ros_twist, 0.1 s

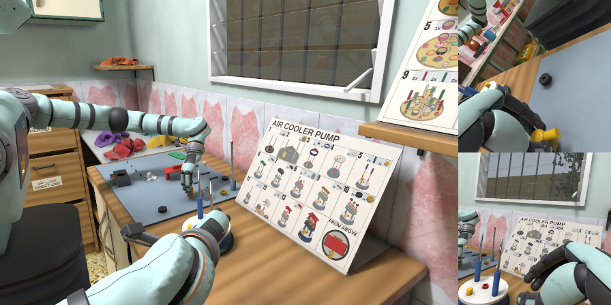R 379 -345 163, 13 74 -66, 90 19 39, 12, tips 13 27 104, 18 52 106, 4 52 105. L 510 83 45, 0 0 -100, 62 78 0, 14, tips 13 -25 105, 18 -50 105, 3 -52 106. Base. Camera 203 -765 464, 45 83 -32, 88 -48 -1

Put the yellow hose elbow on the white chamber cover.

right_twist: {linear: {x: 0.000, y: 0.000, z: 0.000}, angular: {x: 0.00, y: 0.00, z: 0.00}}
right_gripper: {position: 0.012}
right_thumb: {thumb_x: 0.000, thumb_y: 0.000, thumb_z: 0.000}
right_index: {index_x: 0.000, index_y: 0.000, index_z: 0.000}
right_middle: {middle_x: 0.000, middle_y: 0.000, middle_z: 0.000}
left_twist: {linear: {x: -0.018, y: -0.066, z: 0.125}, angular: {x: 0.01, y: 0.00, z: 0.35}}
left_gripper: {position: 0.000}
left_thumb: {thumb_x: 0.000, thumb_y: 0.000, thumb_z: 0.000}
left_index: {index_x: 0.000, index_y: 0.000, index_z: 0.000}
left_middle: {middle_x: 0.000, middle_y: 0.000, middle_z: 0.000}
cmd_vel: {linear: {x: 0.000, y: 0.000}, angular: {z: 0.00}}
